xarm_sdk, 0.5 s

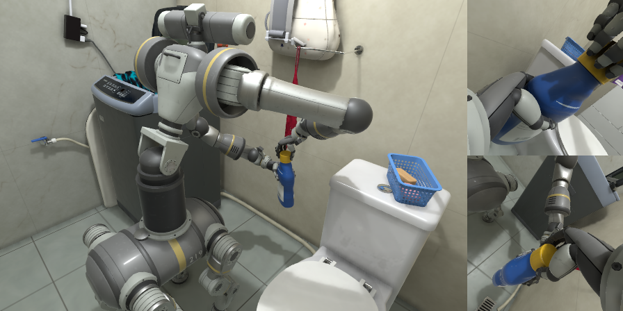R 521 -188 331, 11 -5 -99, -7 100 -6, 41, tips 7 17 104, 19 68 105, 4 72 105, -11 67 102, -23 65 92. L 541 -188 223, -53 -82 -21, -84 54 1, 56, tips 3 -5 103, 19 -73 106, 4 -75 105, -11 -76 103, -25 -76 91. Camera -371 -748 898, 63 61 -48, 71 -71 2
right.set_servo_cartesian([521.1, -188.5, 330.6, -176.7, 6.0, -175.4])
right.set_gripper_position(427)
right.move_thumb(6.7, 16.8, 103.9)
right.move_index(19.2, 67.9, 105.4)
right.move_middle(4.4, 71.8, 105.4)
right.move_ring(-10.8, 66.8, 101.9)
right.move_little(-23.5, 64.7, 91.8)
left.set_servo_cartesian([541.2, -187.9, 223.3, 177.4, -78.1, -119.8])
left.set_gripper_position(593)
left.move_thumb(3.4, -5.4, 103.4)
left.move_index(19.0, -73.1, 105.5)
left.move_middle(3.9, -75.4, 105.3)
left.move_ring(-11.3, -76.4, 102.5)
left.move_little(-25.3, -75.6, 90.6)

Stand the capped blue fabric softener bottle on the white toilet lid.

right.set_servo_cartesian([521.0, -188.1, 331.2, -177.7, 6.9, -185.4])
right.set_gripper_position(263)
right.move_thumb(22.3, 61.3, 81.0)
right.move_index(16.7, 42.1, 99.4)
right.move_middle(3.7, 54.3, 101.3)
right.move_ring(-10.0, 58.8, 101.0)
right.move_little(-23.4, 64.6, 91.8)
left.set_servo_cartesian([540.7, -188.0, 225.2, 179.1, -78.2, -121.0])
left.set_gripper_position(436)
left.move_thumb(12.2, -54.0, 87.8)
left.move_index(17.9, -46.0, 100.6)
left.move_middle(4.8, -59.3, 102.3)
left.move_ring(-10.3, -69.4, 102.5)
left.move_little(-26.0, -70.4, 91.9)
